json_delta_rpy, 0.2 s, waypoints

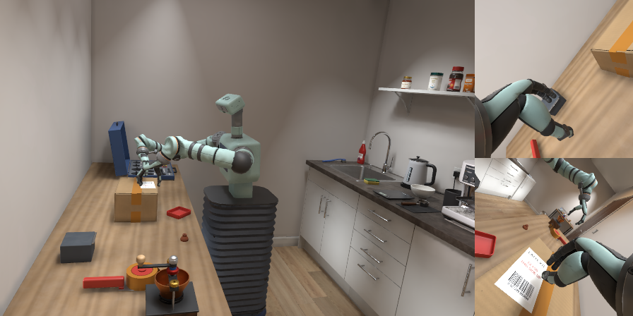R 511 -32 213, -2 25 -97, -6 97 25, 12, tips 13 26 104, 17 50 105, 3 51 105. L 498 356 280, 0 0 -100, -99 17 0, 61, tips 12 -3 104, 18 -76 105, 3 -76 105. Base. Camera 544 1796 733, -28 -94 -21, -96 26 9

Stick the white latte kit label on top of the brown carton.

{"right": {"position": {"x": 1.5, "y": 37.0, "z": -13.3}, "rotation": {"roll": -0.7, "pitch": -0.2, "yaw": 0.0}, "grip": 0.05, "thumb": {"thumb_x": -0.5, "thumb_y": 2.3, "thumb_z": 0.0}, "index": {"index_x": 0.0, "index_y": -5.6, "index_z": 0.0}, "middle": {"middle_x": 0.0, "middle_y": -5.0, "middle_z": 0.0}}, "left": {"position": {"x": -0.2, "y": -0.2, "z": 0.2}, "rotation": {"roll": 0.0, "pitch": 0.3, "yaw": -0.6}, "grip": 0.76, "thumb": {"thumb_x": 0.0, "thumb_y": -0.1, "thumb_z": 0.0}, "index": {"index_x": 0.2, "index_y": -0.4, "index_z": -0.1}, "middle": {"middle_x": 0.4, "middle_y": -0.6, "middle_z": 0.1}}, "base": {"forward": 0.0, "left": -0.7, "turn_left": 0.0}}
